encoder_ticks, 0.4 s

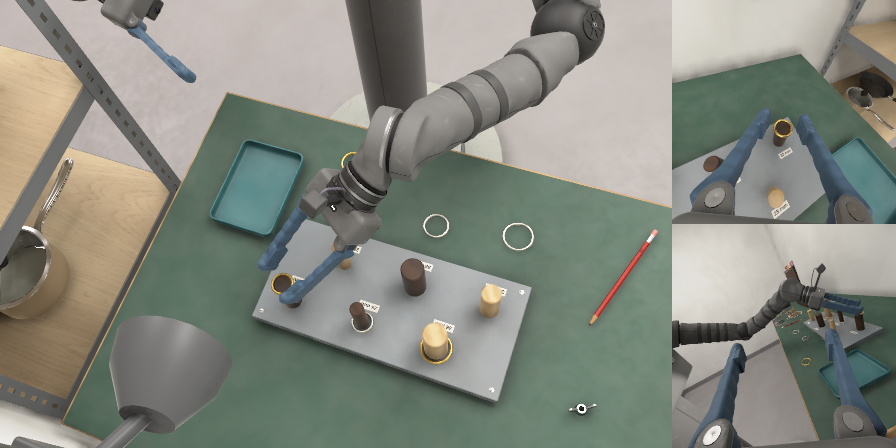R joints -25 21 41 144 -93 84 -55, 327 -230 225, 54 84 -7, 80 -54 -28, 124. L joints 53 8 -52 82 -146 64 -23, 664 -144 112, 44 -69 -57, -85 -53 0, 42. Camera 1005 64 1036, -41 -13 -90, 2 99 -15
1761,2291,2516,3684,986,3008,1417,124,2651,2144,1459,2985,384,2781,1785,42

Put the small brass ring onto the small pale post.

1761,2291,2516,3684,986,3008,1417,124,2639,2143,1457,2975,386,2764,1779,42
